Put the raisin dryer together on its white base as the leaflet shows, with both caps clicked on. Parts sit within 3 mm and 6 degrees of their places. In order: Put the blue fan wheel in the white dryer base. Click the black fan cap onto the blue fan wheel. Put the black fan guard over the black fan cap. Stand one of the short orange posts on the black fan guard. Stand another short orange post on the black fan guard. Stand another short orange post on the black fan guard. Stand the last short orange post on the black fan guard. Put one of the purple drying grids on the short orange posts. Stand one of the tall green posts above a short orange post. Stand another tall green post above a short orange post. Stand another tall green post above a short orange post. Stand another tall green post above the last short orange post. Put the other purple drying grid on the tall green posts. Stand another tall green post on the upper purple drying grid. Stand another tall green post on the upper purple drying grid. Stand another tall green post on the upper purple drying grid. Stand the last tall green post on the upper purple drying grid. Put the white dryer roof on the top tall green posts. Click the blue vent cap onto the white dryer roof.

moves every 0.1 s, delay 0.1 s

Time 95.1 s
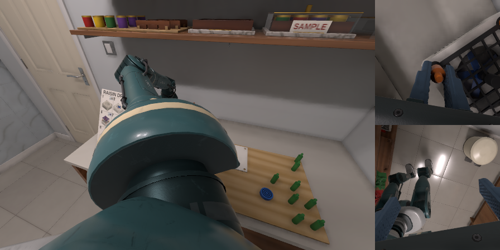C538 R575534167499600501523501403110e523491115 L460624436485594531589500545018e455538354 E577538

L500510500
L500509500
L500507500
hold
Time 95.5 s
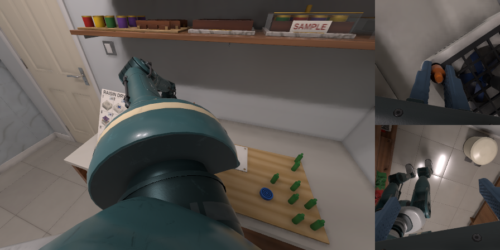C538 R575534167499600501523501403110e523491115 L460628436485594531589500545018e457540355 E577538

hold
hold
L501502500500500500514
hold
hold
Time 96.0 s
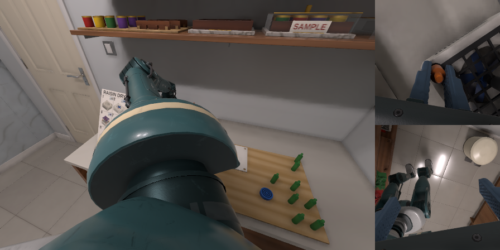C538 R575534167499600501523501403110e523491115 L460628436485594531589500545026e458540355 E577538

hold
hold
hold
L500495500
L500486500
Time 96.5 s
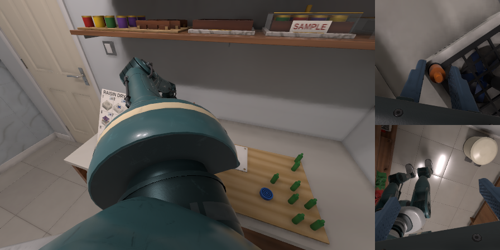C538 R575534167499600501523501403110e523491115 L461628436485594531589500545032e457540355 E577538

L500474499
L501463498
L510463494e484487491
L523469487
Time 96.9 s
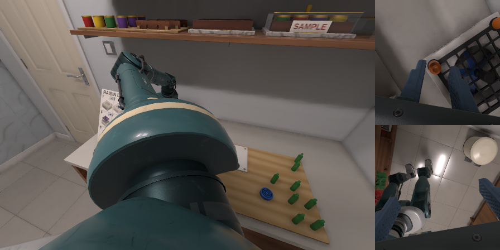C538 R575534167499600501523501403110e523491115 L461616436485594531589500545032e453536353 E577538

L536483480
L543498476499500500500
L547508473
L546512471
